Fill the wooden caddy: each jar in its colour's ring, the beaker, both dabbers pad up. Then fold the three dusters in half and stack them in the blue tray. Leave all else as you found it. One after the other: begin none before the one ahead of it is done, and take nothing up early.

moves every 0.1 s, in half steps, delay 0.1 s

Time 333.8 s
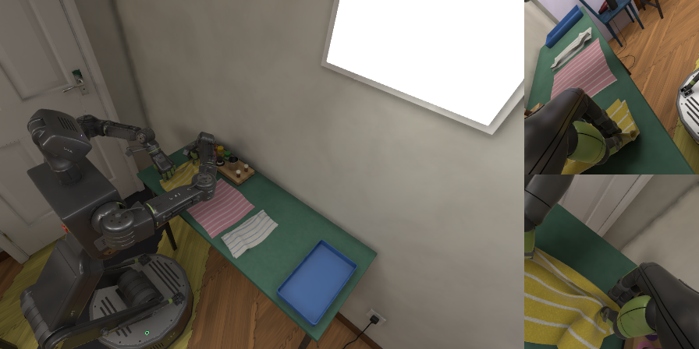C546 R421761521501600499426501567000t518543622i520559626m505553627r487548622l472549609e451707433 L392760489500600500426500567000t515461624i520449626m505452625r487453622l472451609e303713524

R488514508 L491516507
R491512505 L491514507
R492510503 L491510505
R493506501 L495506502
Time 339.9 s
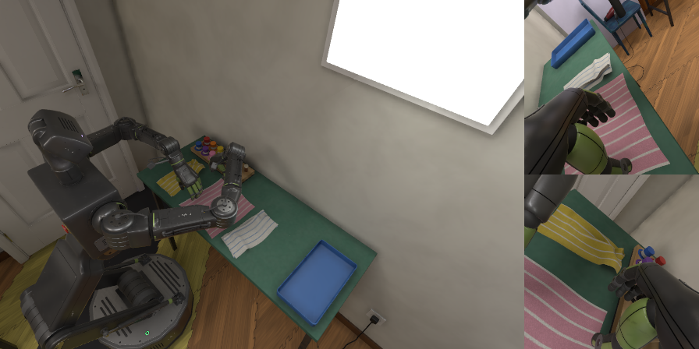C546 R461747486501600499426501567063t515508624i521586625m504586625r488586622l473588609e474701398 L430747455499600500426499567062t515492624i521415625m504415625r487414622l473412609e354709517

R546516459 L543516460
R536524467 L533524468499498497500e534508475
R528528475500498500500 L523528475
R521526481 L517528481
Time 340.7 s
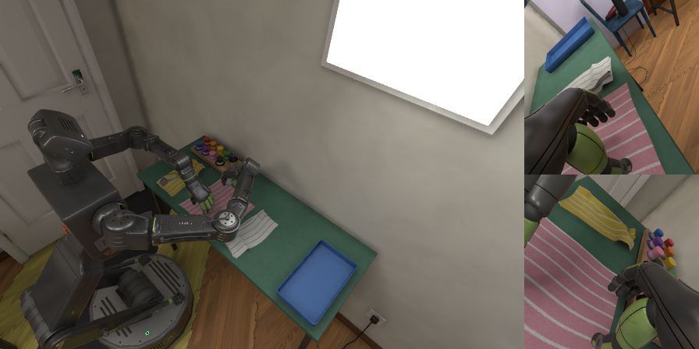C546 R473757476500600500425500566063t515508624i521586625m504586625r488586622l473588609e476706390 L442757445501600500425501566062t515492624i521415625m504415625r487414622l473412609e365714509

hold
R498496499
R498496499 L498498499
hold
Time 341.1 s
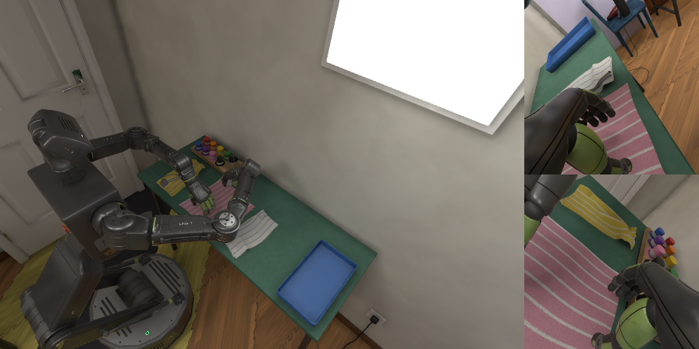C546 R473757475500600499425501566063t515508624i521586625m504586625r488586622l473588609e476706390 L442757445501600500425501566062t515492624i521415625m504415625r487414622l473412609e365714509

hold
R496498500 L496498500
R495498502 L495498502
R495498502
hold
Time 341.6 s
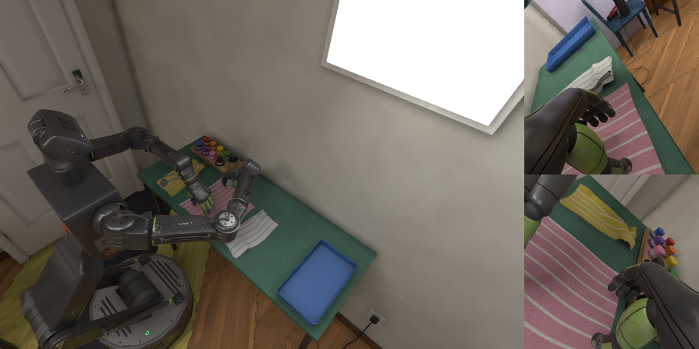C546 R473757476500600499425501566063t515508624i521586625m504586625r488586622l473588609e476706390 L441757445501600500425501566062t515492624i521415625m504415625r487414622l473412609e365714509

hold
R500506500 L498508499i500499500m500499500r500499500
R503516499500498500500 L497518501502500501500
R503524499 L497524501
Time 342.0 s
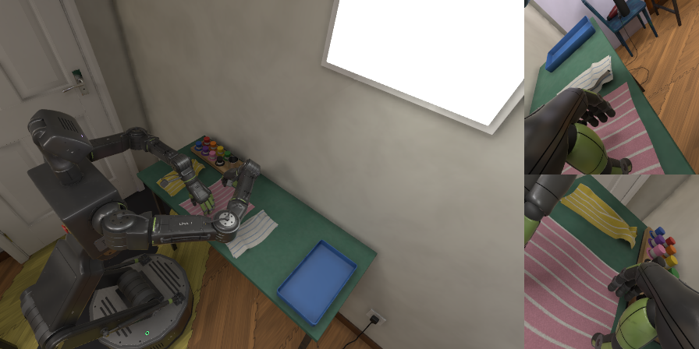C546 R473759476500600499425501566063t515508624i521586625m504586625r488586622l473588609e475707390 L441759445501600500425500566063t515492624i521414625m504414625r487414622l473412609e365715509

R503526499 L497526501
R501526498499500497500 L497526501
R498520499 L497522501500500500500
R496514498 L497516501
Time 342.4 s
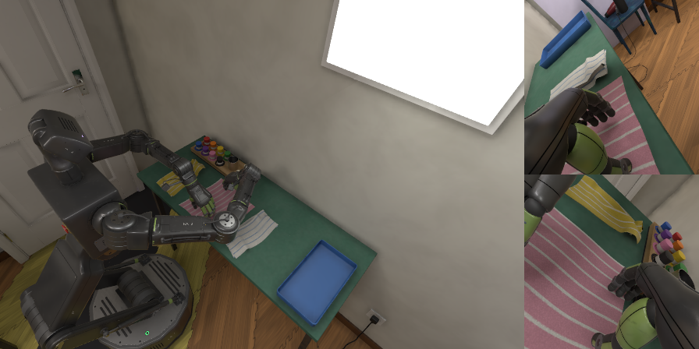C546 R474765476501600499424501565063t515508624i521586625m504586625r488586622l473588609e475710391 L441765445500600500425500566063t515492624i521414625m504414625r487414622l473412609e364718508

R498510499 L498510499
L498504499
hold
hold
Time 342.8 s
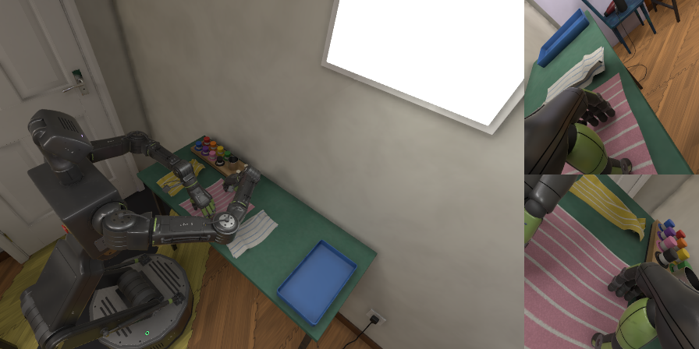C546 R474766475501600499424501565063t515508624i521586625m504586625r488586622l473588609e475711391 L442766445500600500425500566063t515492624i521414625m504414625r487414622l473412609e364719508

R497500501t500499500m500501500r500501500l500501500 L498500499t500501500r500499500l500499500
R498504499 L498504499
R498506499 L497506501
R498506499 L496506500
R496506500 L497506501
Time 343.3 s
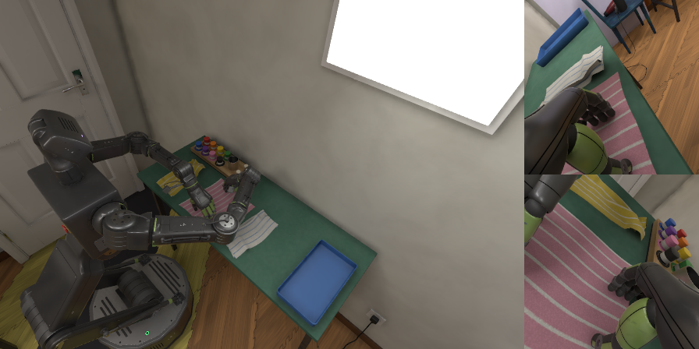C546 R474768475501600499424501565064t515507624i521586625m504587625r488587622l472589609e474712391 L442768445500600500425500566064t515493624i521414625m504414625r487413622l473411609e364720508

R496506498 L498508499
R498508499
R498508499i499501500
Lm500498500
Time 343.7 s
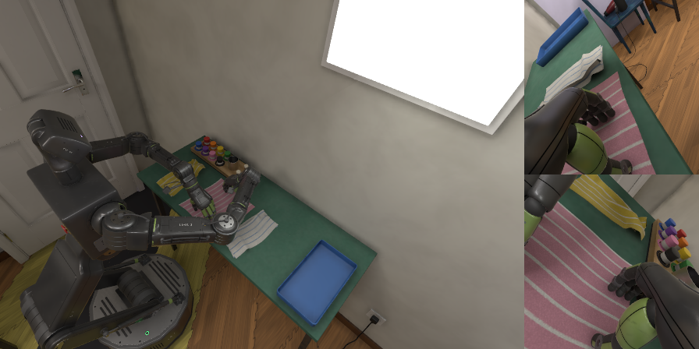C546 R474768476501600500424500565064t515507624i521586625m504586625r488587622l472589609e474712391 L442768445500600500425500566064t515494624i521414625m504415625r487413622l473411609e364720507

R499510497 Li500499500
hold
Ri499502500m501502500 Lt500499500m500498501
Rm501502501
hold
Li500498501
R498510499498500499500t500499501i499503500m501503501r500501500 Lm501497501
Lt501499501
R496508498 Li500497500m501496501
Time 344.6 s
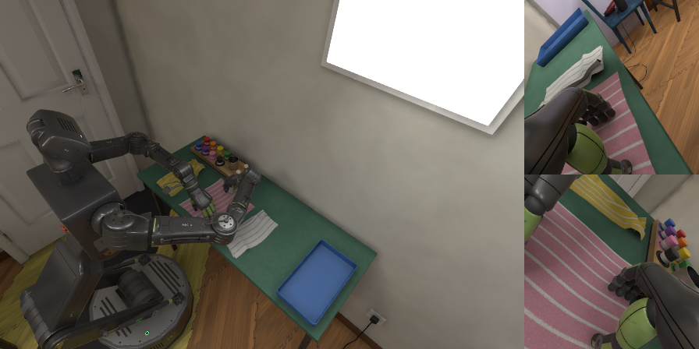C546 R474768476501600500424500566065t515507624i521587625m505586625r488587622l472589609e474712391 L442768445501600500425501566064t515493624i521414626m504414625r487413622l473411609e364720507

R497508497499500502500i501500500m500504501
Ri501499500 Lm500497500
L496508500t500496500i500500499m499500500r500504500l500504500
R497510497t500502500i500498500m499499500r500494500l500494500 Lt500487499i500506500m499503499
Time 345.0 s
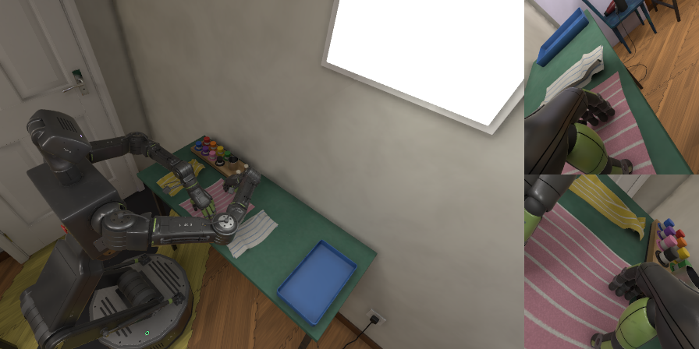C546 R474768476500600500425500566065t515507625i521588625m505587626r488588622l472589609e474712391 L442768445500600500425500566065t515493625i521412626m504413625r487414622l473412610e364720507

Rt500508499i500495500m500497499 Lt501478498i500511500m500506499
Rt500512499i500493500m500496499 Lm500507499r500503500l500502500
Rt501511500m500496500r500497500l500499500 Lt501485499m500506500r500504500l500504500
Rt500508500m500496500r500497500l500498500 Lt501493499i500508499m500506500r500508500l500508500
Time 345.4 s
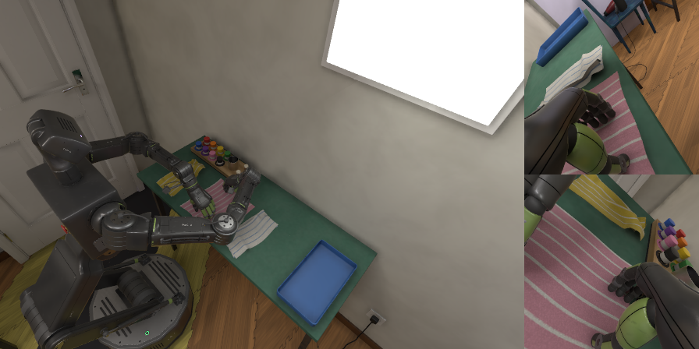C546 R474768475500600500425500566061t515509624i521584625m504584625r488582622l473583609e474712391 L442768445501600500425500566045t515479624i521417626m504420624r487418622l473417609e364720507

Rt500506500i500497500r500496500l500497500 Lt500498499r500508500l500508500
Rt500505500m500497500l500497500 Lt500499500r500506500l500506500
Rt501514499i500494500m500495500 Lt501490499i500508500m500505500r500504500l500504500
Rt502528496i499487499m500492499 Lt502477494i500515498m500508499r500503500
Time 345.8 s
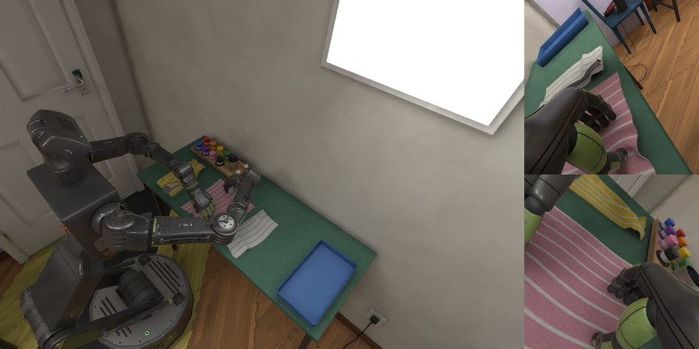C546 R474768476500600500425500566059t515508624i521582625m504582625r488578622l472580609e474712391 L442768445501600500425500566041t515479624i521421625m504425624r487426622l473425609e364720507

Rt503542490i499480497m500488498r500499500l500499500 Lt504464487i499522495m500511497r500503500l500502500
R496508498t503540488i499479496m500487498r500496500l500496500 Lt503470488i499523495m500511498r500505500l500504500
Rt503527489i500479495m500487498r500490500l500491500 Li500519495m500510498r500506500l500506500
Rt501512495i500482495m500488498r500488500l500489500 L497506501t502491497i500514497m500508499r500507500l500507500
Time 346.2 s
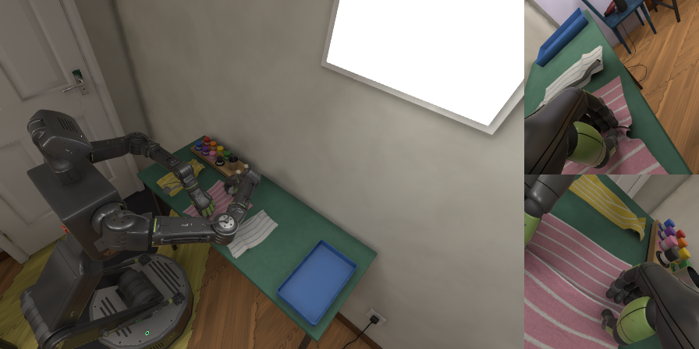C546 R474769476500600500424500566003t518549615i520566623m504568623r488575622l472577609e474713391 L442768445501600500425501566000t517449615i520436623m504437622r487431622l472429609e363720507

R502504496t500506499i500486497m500490499r500489500l500489500 Lt502490496i500516496m500508499r500507500l500507500
R500506496t500507498i500485496m500492499r500492500l500492500 L496508500t501489495l500505500
R500508496t501509496i499484495m500492498r500494500l500494500 Lt502487494i499517494m501508498r500505500l500505500
Rt501511495i499482494m500491497r500495500l500495500 Lt502486493i499518494l500504500
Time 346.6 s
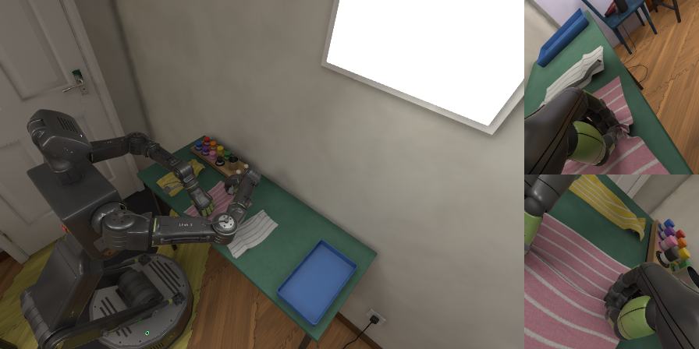C546 R474768476499600501425499566000t518552615i521562624m504561623r488562622l472564609e474713391 L442768445501600500425501566000t517449616i521437624m504441623r487439622l472437609e364720507

Rt501512495r500496500l500496500 Lm501508497r500503500
R502510496i500481494m501492498r500497500l500497500 L495510502t502485492i500519493m500508497r500502500l500502500
Rt501514493i500480493m501492498r500497500l500497500 Li499520493m500509497r500502500l500502500
Ri499479492r500497500l500497500 Li499520493
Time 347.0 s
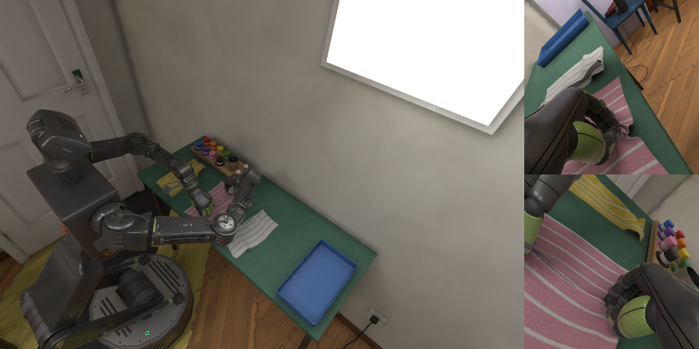C546 R474768476499600501425499566000t519552617i521562625m504556623r488557622l472559609e474713391 L442768445501600499425501566000t517449617i521437624m504442624r487442622l472440609e364720507

Rt500515492i499478492m500492498r500497500l500497500 Lt502484492r500502500
Rt501516491m500492497r500497500l501497500 Li500521492m500509496r500502500l500501500
Ri499477491 Lt502483491l500501500
Rt501515492m501495498r500497500l500497500 Lm501510496r500502499l500502500
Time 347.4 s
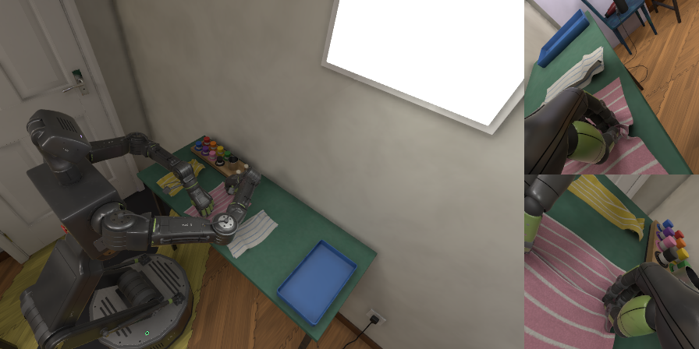C546 R474768476499600501425499566000t517557615i524558625m504549622r488554622l472556609e474713391 L442768445501600499425502566000t518448617i522437625m504443624r487444622l472442609e364720507

Rt503511494i496481492m501496499 Li498522492
Rt503511494r500498500l500498500
Rt499484510i498503501m499501503r500495500l500495500 Lt501483491r500501500
Rm499500503 Lt501482490r500502500
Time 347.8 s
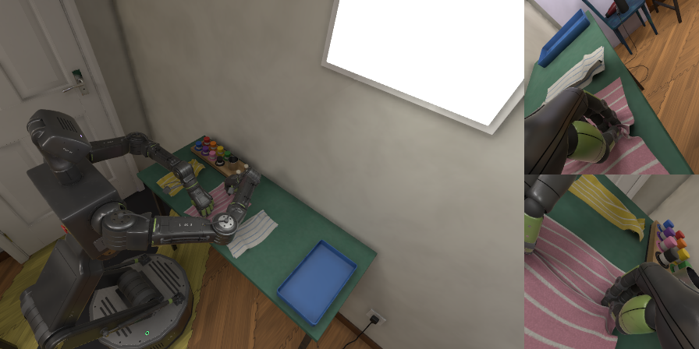C546 R473768476499600501425499566000t515558615i522556625m505549622r488551622l472553609e474713391 L442768445502600499425502566000t518449618i523438625m505443625r487445621l472444609e364720507

Rt500486508m500499502 Lm500510496l501501500
Rt500489506m500497501 Li497523491
hold
Rm500499500 Lt501481489m500511495l500501500
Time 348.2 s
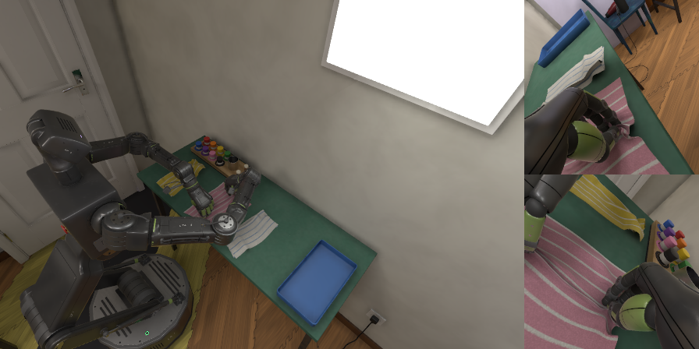C546 R474768476499600501424499565000t514556620i522559625m504548625r488547622l472549609e474713391 L442768445502600499425502566000t519448618i524438626m504444625r487446622l473445609e364720507

Rt501491505i499499500m500499500r500501500l500501500 Lr501502500
Rt502501499i499491497m501495498
Rt504514490i498483493m501491495
Rt505525484i497476490m502487493r500499500l501500500
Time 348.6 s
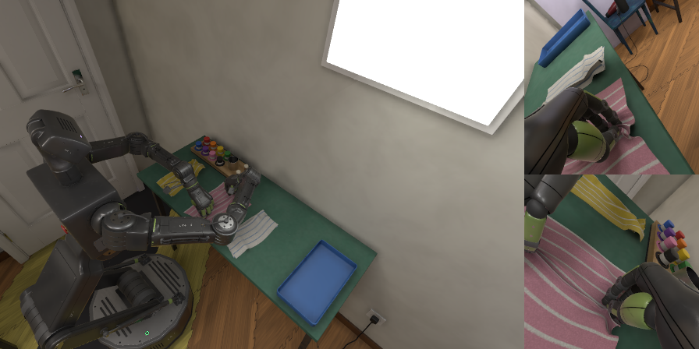C546 R474768476499600501424499565000t514558620i522559626m503548626r488548622l472550609e474713391 L442768445502600499424502566000t519448618i524438626m503444625r488447622l472445609e364720507

Rt505524486
Rt506520488m502493496
Rt504512492i496485493 Li495523491
Ri496488494
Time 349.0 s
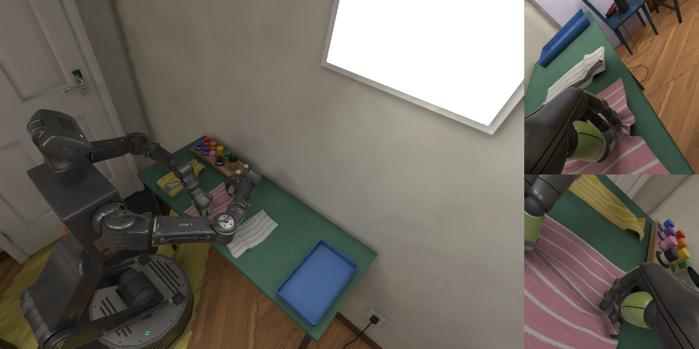C546 R473769476499600501425499566000t515569614i524549623m505540621r488547622l473549609e474713391 L442768445502600499424502566000t519448618i524438626m503444625r488447622l472445609e364720507

R504508495499500497500i497487494 Li497524491l500501500
Lt503481489
R501506498i496493497r501496497 Li500525490
Ri496495497 Lm502510495r500501500
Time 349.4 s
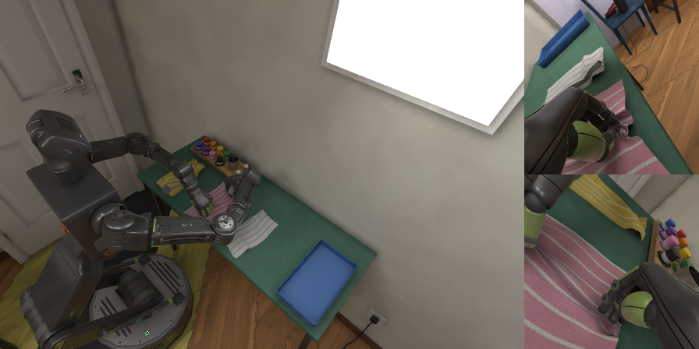C546 R474769476500600500424500565000t516571613i524544621m505539620r488546621l473549609e474713391 L442768445502600499425502566000t518448618i522437626m503446625r488448622l472446609e364720507

hold
Rt504507495i497492496
Lt503481489
Rt505505497i499493497m500498500r500501501 Lt503483491i503524491m500508496
